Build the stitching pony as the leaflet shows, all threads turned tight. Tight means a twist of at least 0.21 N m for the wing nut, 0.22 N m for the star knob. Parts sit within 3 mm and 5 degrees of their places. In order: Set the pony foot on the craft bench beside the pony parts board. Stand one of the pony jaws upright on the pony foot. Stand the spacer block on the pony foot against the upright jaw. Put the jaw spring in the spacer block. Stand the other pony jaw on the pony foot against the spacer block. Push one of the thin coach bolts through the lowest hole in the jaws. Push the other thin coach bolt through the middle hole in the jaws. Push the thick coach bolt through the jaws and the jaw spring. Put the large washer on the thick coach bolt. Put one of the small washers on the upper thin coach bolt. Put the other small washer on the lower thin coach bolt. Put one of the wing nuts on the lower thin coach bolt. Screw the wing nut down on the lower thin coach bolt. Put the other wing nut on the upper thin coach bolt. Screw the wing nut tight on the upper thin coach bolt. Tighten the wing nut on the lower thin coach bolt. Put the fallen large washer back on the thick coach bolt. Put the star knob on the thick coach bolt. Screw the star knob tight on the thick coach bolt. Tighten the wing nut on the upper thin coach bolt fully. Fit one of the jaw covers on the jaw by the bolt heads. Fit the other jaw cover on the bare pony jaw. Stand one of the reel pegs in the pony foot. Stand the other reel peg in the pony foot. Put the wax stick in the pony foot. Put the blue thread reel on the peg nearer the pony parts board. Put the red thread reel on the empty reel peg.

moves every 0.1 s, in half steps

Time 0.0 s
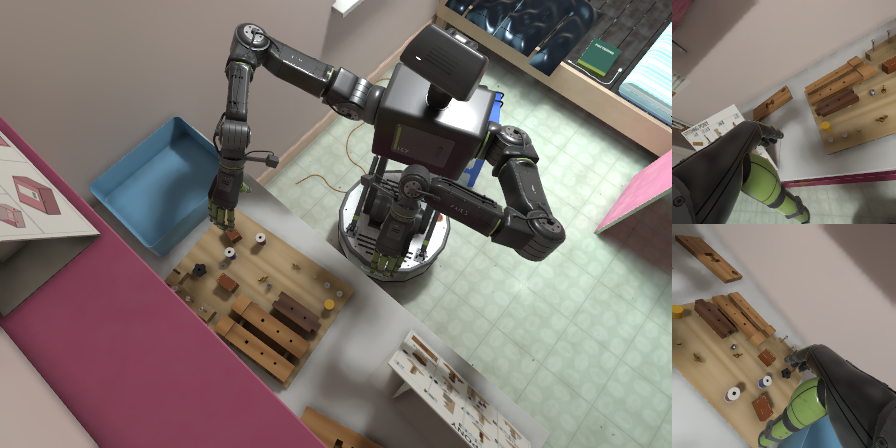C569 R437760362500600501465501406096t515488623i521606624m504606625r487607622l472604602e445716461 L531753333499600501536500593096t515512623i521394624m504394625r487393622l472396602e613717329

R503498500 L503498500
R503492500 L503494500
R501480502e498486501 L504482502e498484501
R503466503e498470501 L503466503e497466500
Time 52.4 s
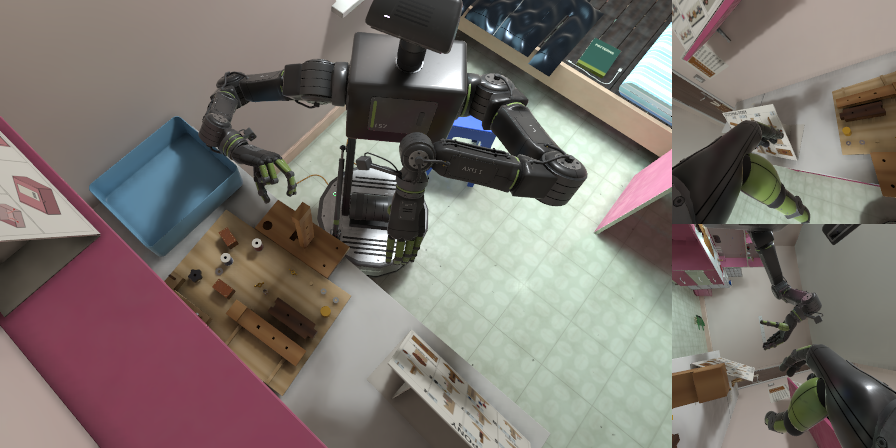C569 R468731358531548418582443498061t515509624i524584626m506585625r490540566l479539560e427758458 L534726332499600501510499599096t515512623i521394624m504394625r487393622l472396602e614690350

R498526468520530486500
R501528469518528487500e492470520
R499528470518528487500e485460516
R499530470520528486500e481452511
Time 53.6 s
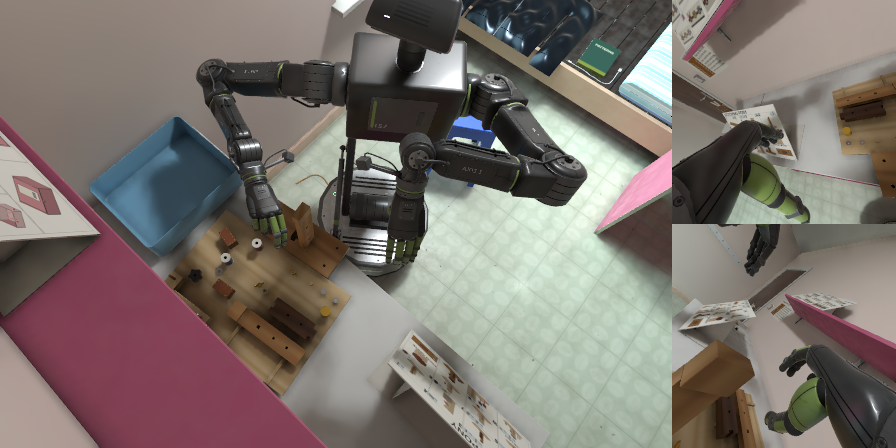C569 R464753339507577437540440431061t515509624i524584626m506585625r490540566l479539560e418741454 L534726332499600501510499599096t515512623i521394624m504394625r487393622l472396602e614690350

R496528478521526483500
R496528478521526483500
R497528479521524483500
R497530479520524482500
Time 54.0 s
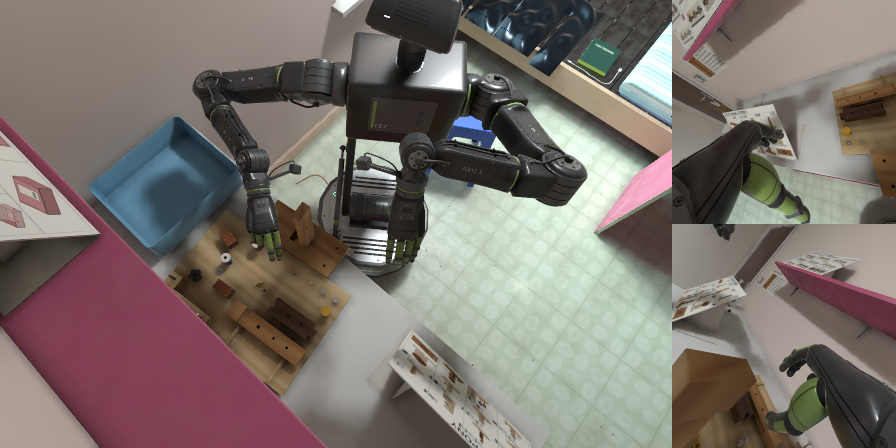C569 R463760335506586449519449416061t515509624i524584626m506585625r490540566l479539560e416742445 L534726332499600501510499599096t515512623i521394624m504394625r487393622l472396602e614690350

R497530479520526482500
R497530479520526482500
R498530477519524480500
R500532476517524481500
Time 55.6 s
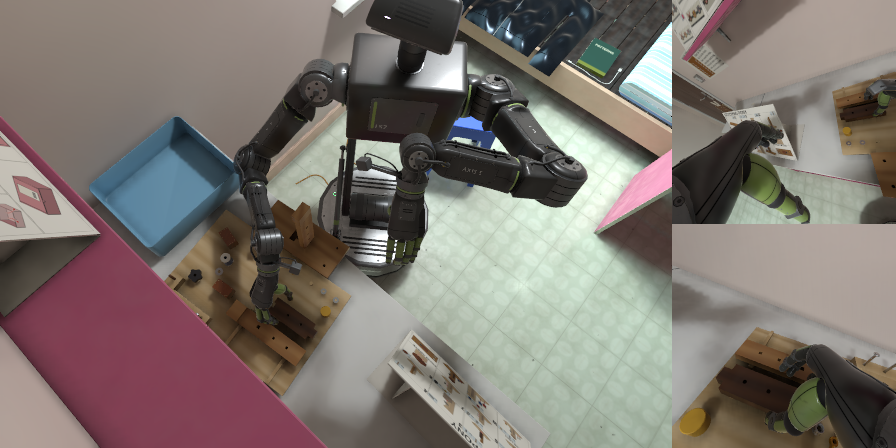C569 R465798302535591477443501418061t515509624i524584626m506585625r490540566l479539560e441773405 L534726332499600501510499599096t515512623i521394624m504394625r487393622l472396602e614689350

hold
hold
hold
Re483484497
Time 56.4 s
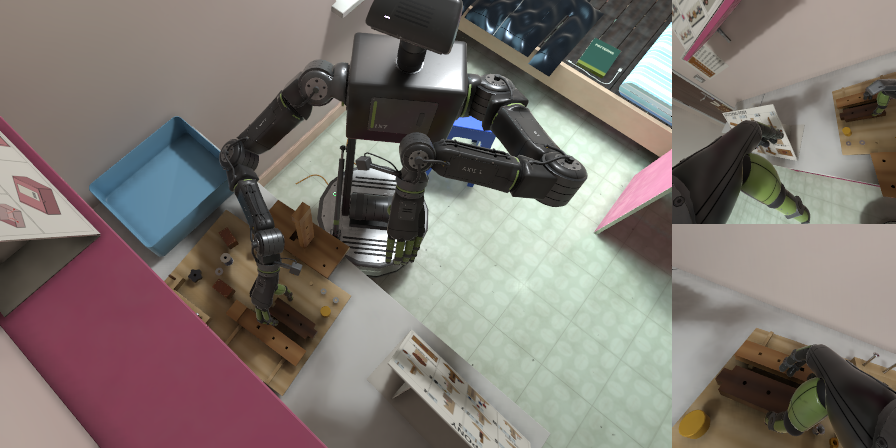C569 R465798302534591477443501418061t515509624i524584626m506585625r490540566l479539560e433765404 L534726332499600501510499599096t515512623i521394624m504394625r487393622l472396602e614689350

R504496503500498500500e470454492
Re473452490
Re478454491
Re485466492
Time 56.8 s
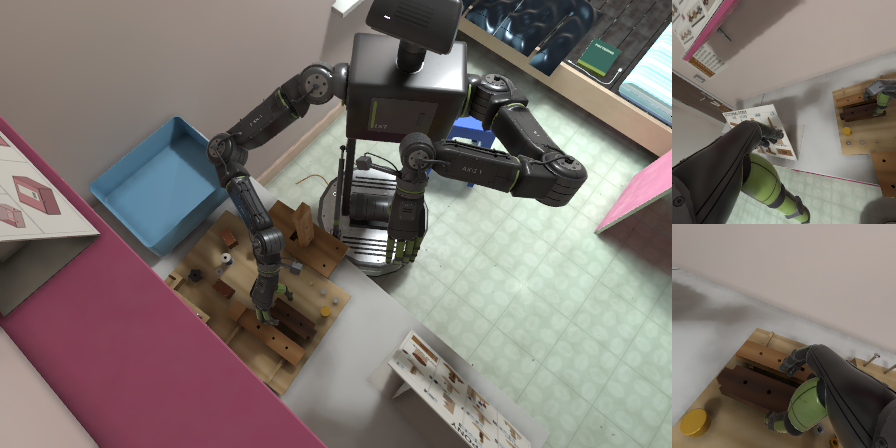C569 R465798302535591477444501417061t515509624i524584626m506585625r490540566l479539560e427755403 L534726332499600501510499599096t515512623i521394624m504394625r487393622l472396602e614689350

hold
hold
hold
R501514502
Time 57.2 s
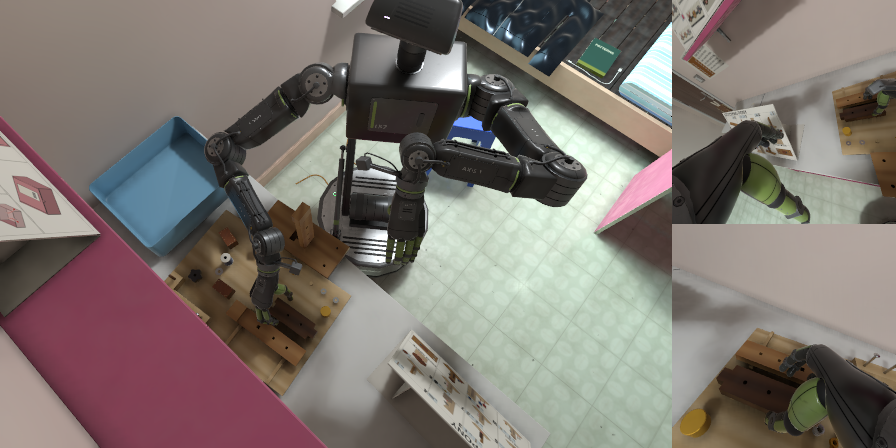C569 R465798302535591477444501417061t515509624i524584626m506585625r490540566l479539560e426753402 L534726332499600501510499599096t515512623i521394624m504394625r487393622l472396602e614690350

R501530502
R501532502
R501524502
R502522504
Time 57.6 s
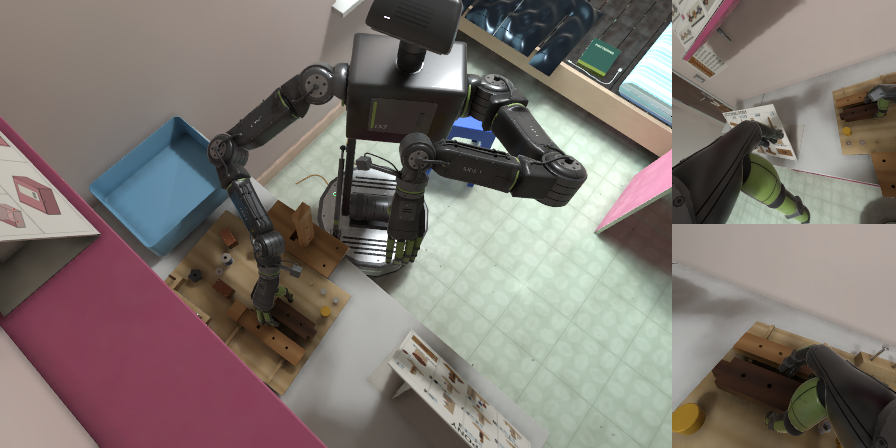C569 R464805303535591478444501417061t515509624i524584626m506585625r490540566l479539560e428755403 L534726332499600501510499599096t515512623i521394624m504394625r487393622l472396602e614690350

R503518501
R503508501
hold
hold
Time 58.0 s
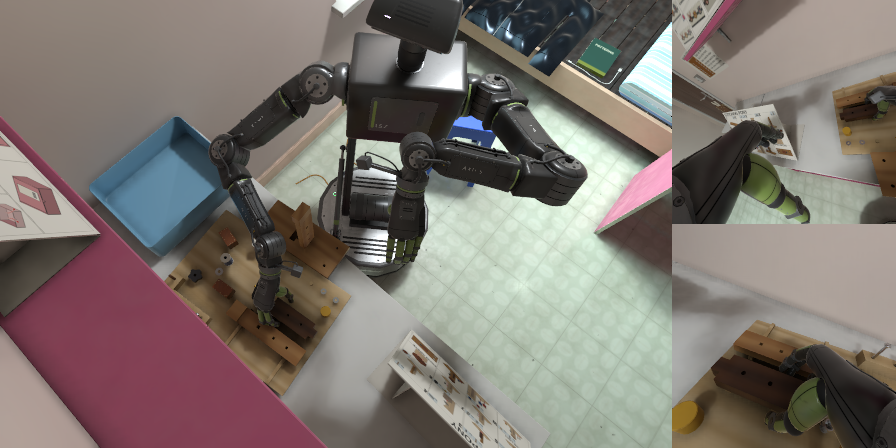C569 R464806303534591477444500417060t515509624i524584626m507583625r490540566l479539560e428756403 L534726333499600501510500599096t515512623i521394624m504394625r487393622l472396602e614690350

Rm499502501
Rt500505500i500496500m499496501
hold
Rt500505500m500495500
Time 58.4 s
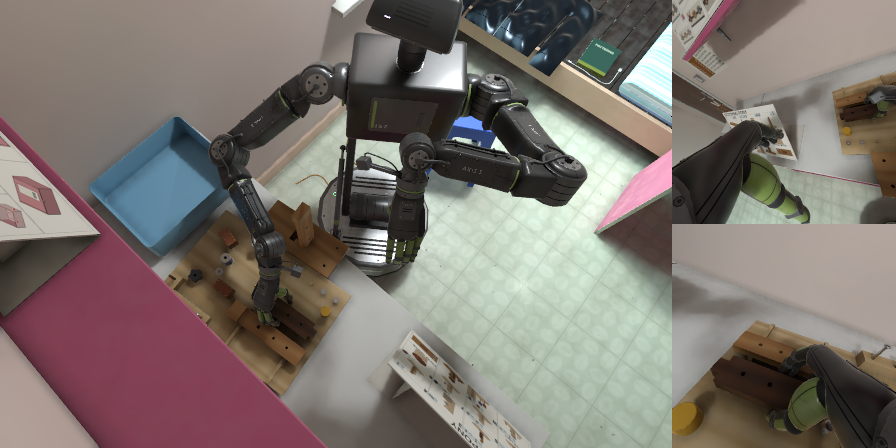C569 R464806302534591476444500417053t515513624i524581626m507581626r490540566l479539560e428756403 L534726332499600501510499599096t515512623i521394624m504394625r487393622l472396602e614690350

R504506503502500499500t500504500i500495500m500495500
Rt500504500i500495500m500495500
Rt500504500i500495500m499495500
Rt500499500m499501500
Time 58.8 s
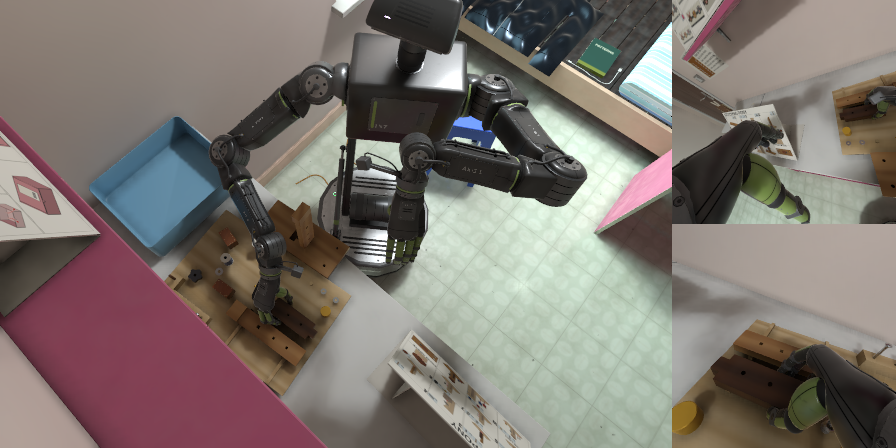C569 R464807302534591477444500417048t516514625i524577626m507576625r490540566l479539560e428757403 L534726332499600501510499599096t515512623i521394624m504394625r487393622l472396602e614690350

Rt500514498i499493499m499494498r500500499l500500499
Rt502530493i499486497m499487496r500500497l501500497
Rt503541487i498480495m499481494
R501494502r500500497
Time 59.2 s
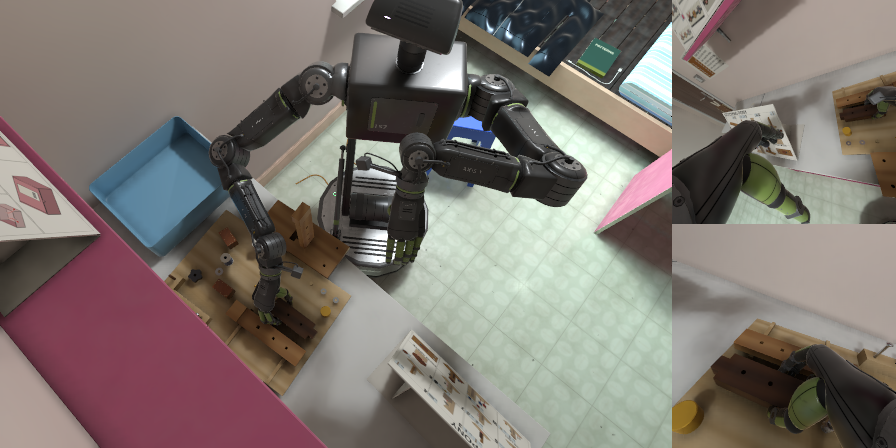C569 R465807303535591477444501417044t515517624i524576625m506575625r490540563l479539557e428757403 L534726332499600501510499599096t515512623i521394624m504394625r487393622l472396602e614690350

R501486502t503540487i498479495m500480494r500500497l501500497
R501472502
R501452502r500500497
R503436501498498501500t503537488i498481495m499482494r500500497l500500498
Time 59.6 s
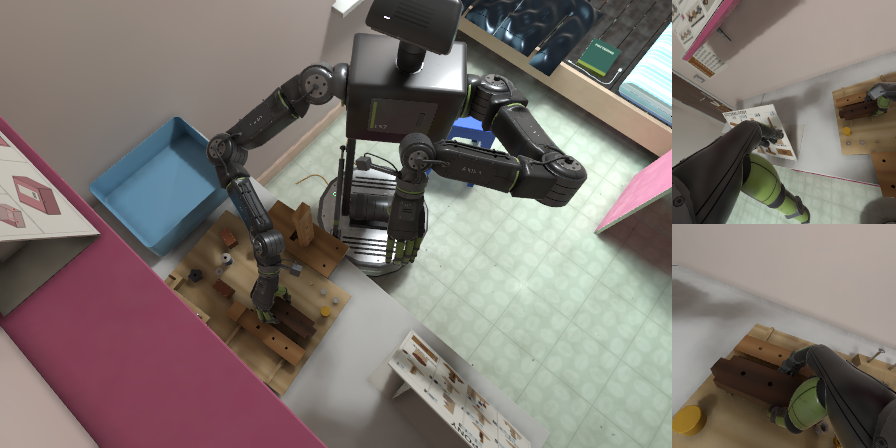C569 R464801303534591477444501417044t515517624i524575625m507575625r490540560l479539554e427755403 L534726332499600501510499599096t515512623i521394624m504394625r487393622l472396602e614690350

R504422498494488501500t503531492i498484497m499485496l500500498e482464500
R503418496491476500500t503535490i498482496m499483495r500501497l500501498
R505422496489468501500t504538488i498480495m500481494
R505430496487464502500t504540487i498479495m500480494l500501499
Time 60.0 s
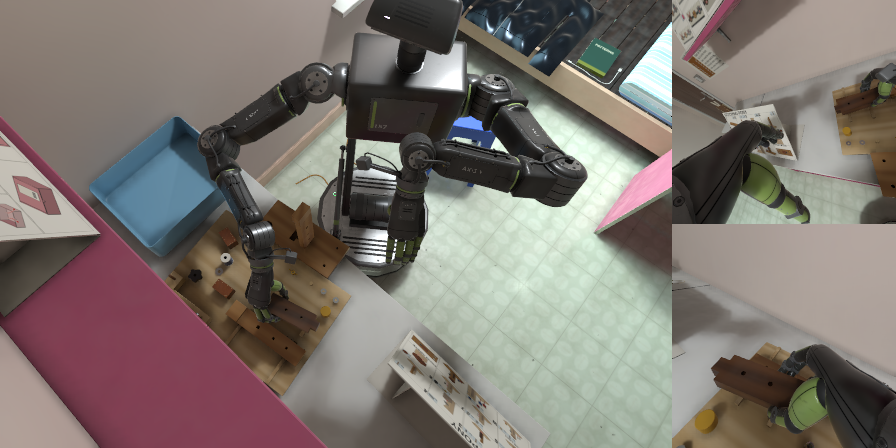C569 R465785301538590478460494409044t515517624i523576626m507575625r491541557l479540552e423747404 L534726332499600501510499599096t515512623i521394624m504394625r487393622l472396602e614689350

R504438498487464502500r499501499l500501499
R503444501487466502500
R502452504487466502500r499502499l500501499
R503458505486464504500
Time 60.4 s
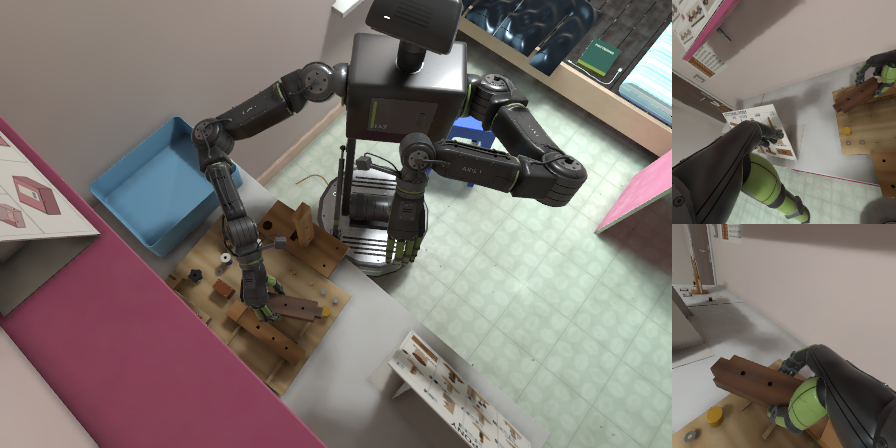C569 R465774301542588480485485402044t515517624i523575626m507575625r490542556l478541551e421742405 L534726332499600501510499599096t515512623i521394624m504394625r487393622l472396602e614689350

R502464508486464504500
R501468511487464506500
R501474515486466509500
R503478516486466509500
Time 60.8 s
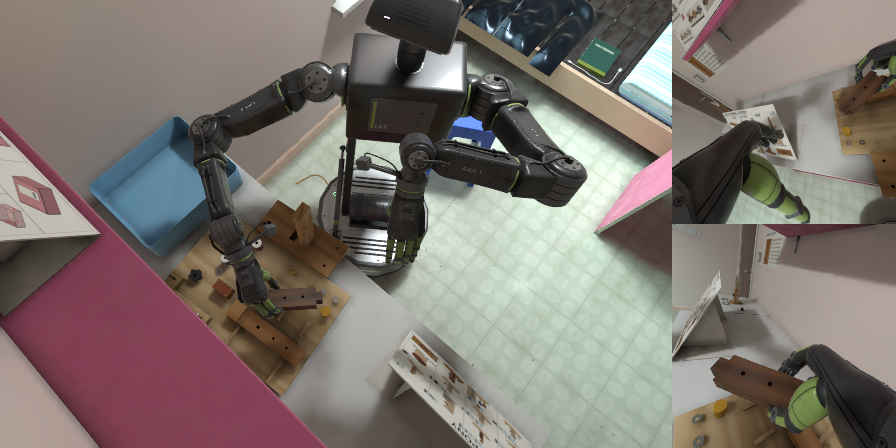C569 R465768303543589482512475404044t515517624i523575626m507575625r490543556l478541551e419740407 L534726332499600501510499599096t515512623i521394624m504394625r487393622l472396602e614690350

R502484519486466509500
R500488520486466509500
R500490522485466510500
R500492524485468511500
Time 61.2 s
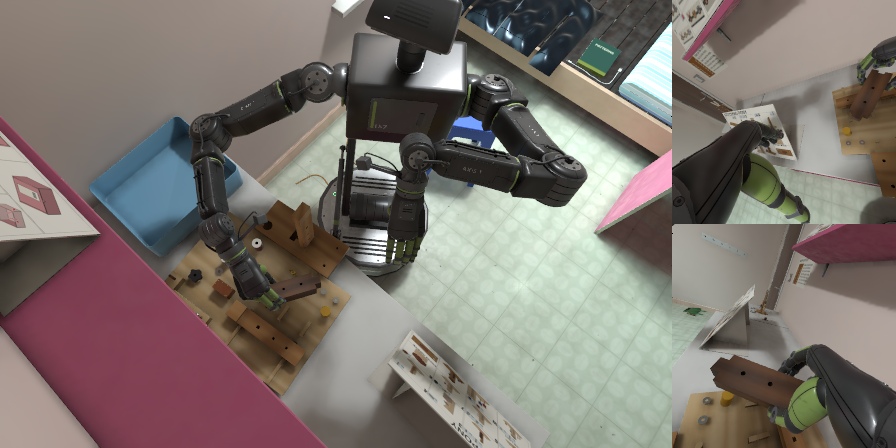C569 R465766308541590483537467413044t515517624i523575626m507575625r490543556l478541551e419740408 L534726332499600501510499599096t515512623i521394624m504394625r487393622l472396602e614690350

R499496527485468511500
R499498527484468512500
R498500528482470513500
R496500529482470513500
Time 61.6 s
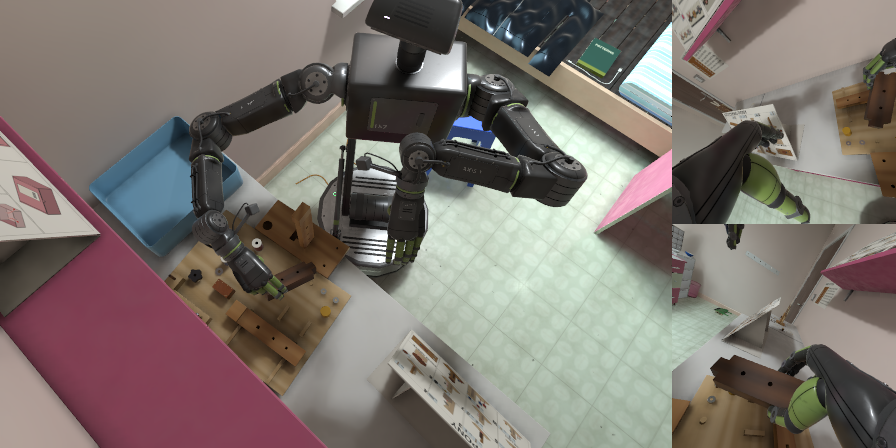C569 R464766313536591481559462429044t515517624i523575626m507575625r490543556l478541551e419742410 L534726332499600501510499599096t515512623i521394624m504394625r487393622l472396602e614690350

R495502531483470515500
R496502533482470513500
R496502533479472512500e494496516
R496502533479472512500
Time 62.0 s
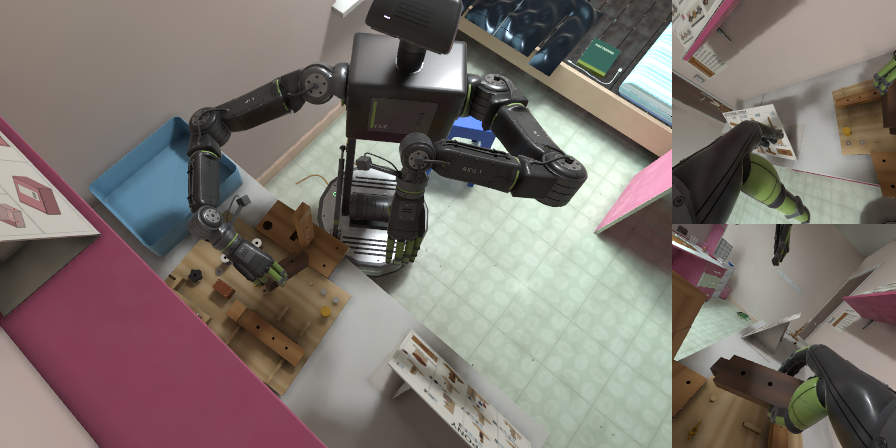C569 R462767319532591474576459449044t515517624i523575626m507575625r490543556l478541551e418742414 L534726332499600501510499599096t515512623i521394624m504394625r487393622l472396602e614689350

R494500534479472512500
R494502534477472513500
R492502535476474511500
R492500535476474509500
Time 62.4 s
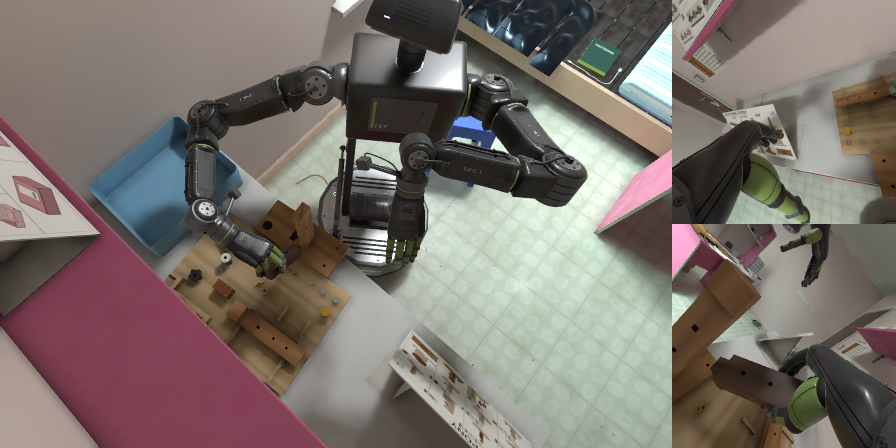C569 R460768326530589465588460473044t515517624i523575626m507575625r490543556l478541551e416741419 L534726332499600501510499599096t515512623i521394624m504394625r487393622l472396602e614689350

R491500533476474509500
R491498533473476508500
R491498533474476506500
R491498533473474504500
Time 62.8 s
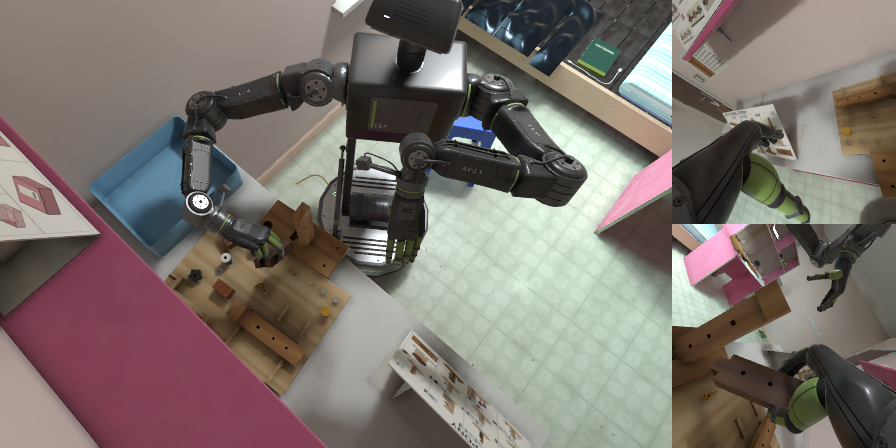C569 R458768332533582454592462498044t515517624i523575626m507575625r490543556l478541551e415739425 L534726332499600501510499599096t515512623i521394624m504394625r487393622l472396602e614689350

R491498533473474504500e495490522
R493498532474474501500e495490518
R495500531473474499500
R497502530474474497500
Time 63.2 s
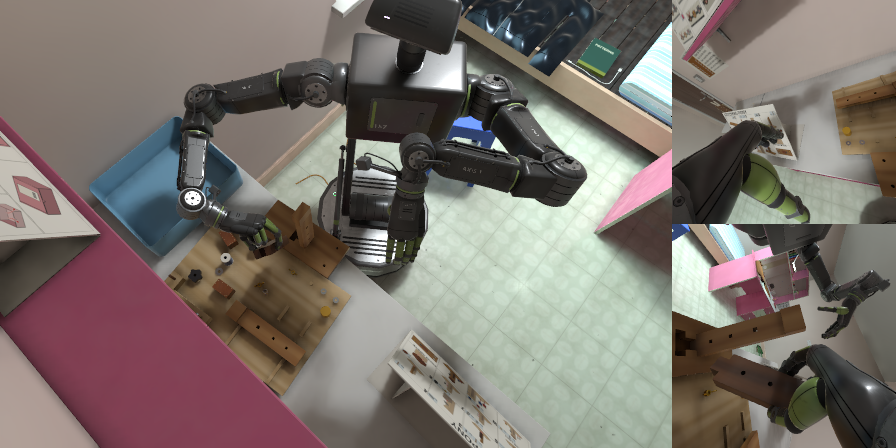C569 R456767339542572445591465523044t515517624i523575626m507575625r490543556l478541551e414737429 L534726332499600501510499599096t515512623i521394624m504394625r487393622l472396602e614690350

R499502531476472496500
R503506530475472494500
R507510530477472493500
R512512530479472492500e514544491
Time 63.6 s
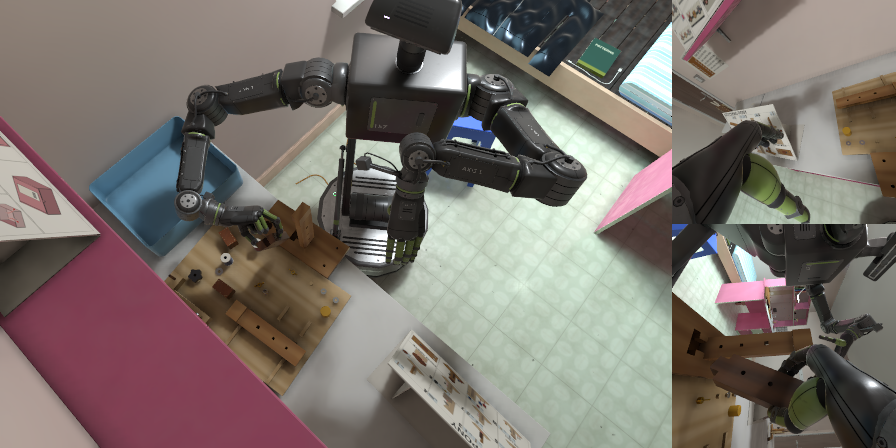C569 R458769345557559443581467548044t515517624i523575626m507575625r490543556l478541551e415740431 L534726332499600501510499599096t515512623i521394624m504394625r487393622l472396602e614690350

R516516530482470491500e524566489
R522524532483470488500t505540487m499480493e524564486
R529530533483468488500
R535530532486468489500
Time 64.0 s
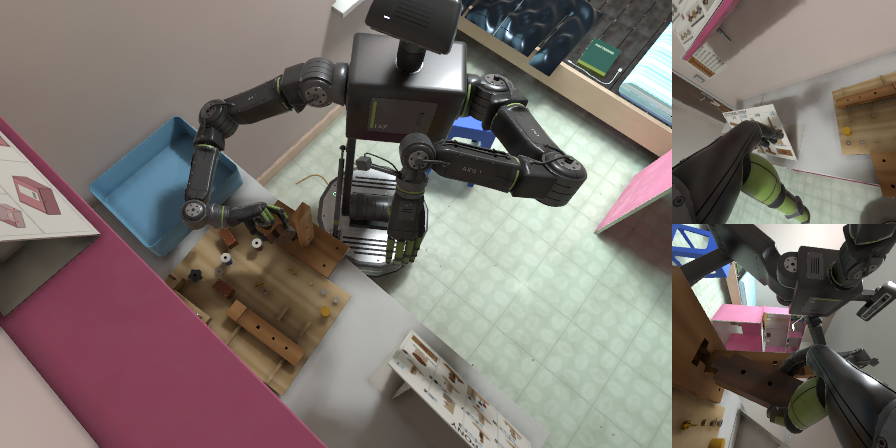C569 R463774352574546451565468569044t516517624i523575626m507575625r490543556l478541551e419753429 L534726332499600501510499599096t515512623i521394624m504394625r487393622l472396602e614690350

R533526527489474492500
R527522520493480494500
R515510513496490497500
R505500506499496498500
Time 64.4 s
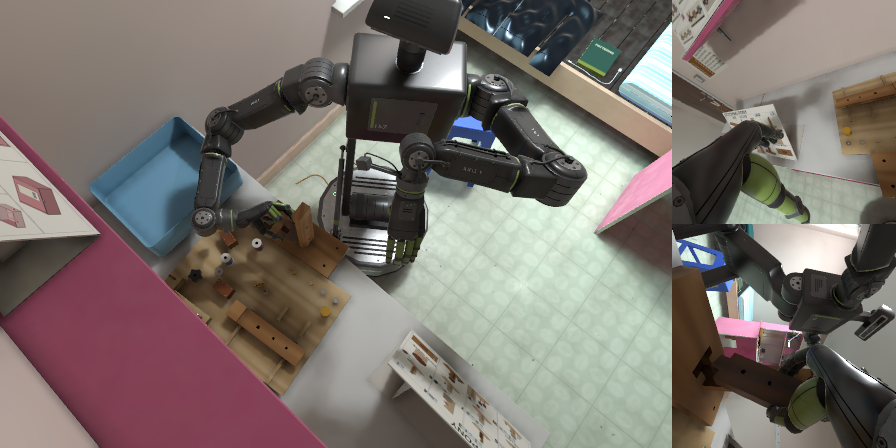C569 R468778355581541458555469578044t516517624i523575626m507575625r490543556l478541551e422758426 L534726332499600501510499599096t515512623i521394624m504394625r487393622l472396602e614690350

hold
R503498501
hold
R507504497498500501500
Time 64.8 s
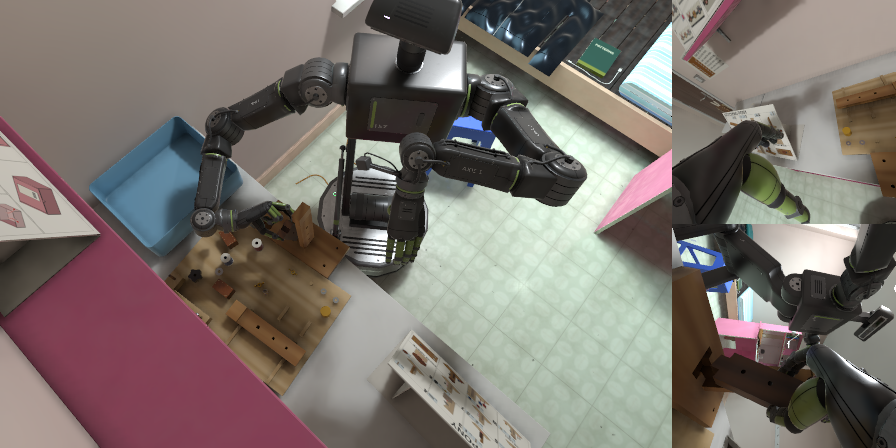C569 R468778355582540459554469578044t516517624i523575626m507575625r490543556l478541551e423758426 L534726332499600501510499599096t515512623i521394624m504394625r487393622l472396602e614690350

R513510494496500500500
R511512499496500500500
R506510504
R504508503
